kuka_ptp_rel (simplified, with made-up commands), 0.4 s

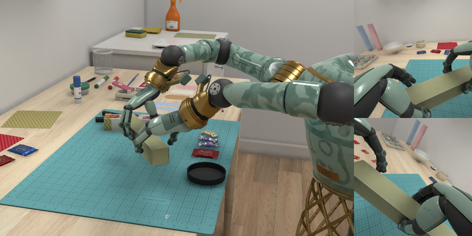R joints 141 79 47 108 -94 -57 44, 429 -304 106, 5 24 -97, 98 -18 1, 34, tips 13 14 104, 18 61 105, 3 62 105. L joints 110 -11 74 66 85 38 -89, 444 -204 125, -10 -57 -82, -98 17 0, 56, tips 12 -5 105, 17 -73 106, 3 -74 105. Torso joints 541. Camera 862 565 517, -49 -80 -36, -86 52 2

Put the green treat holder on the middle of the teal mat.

R: PTP_REL {A1 0.64, A2 3.09, A3 0.27, A4 -3.53, A5 4.50, A6 -0.77, A7 -10.67}
R: GRIP(19.6)
L: PTP_REL {A1 7.81, A2 8.52, A3 3.60, A4 11.83, A5 2.67, A6 4.37, A7 2.29}
L: GRIP(58.8)
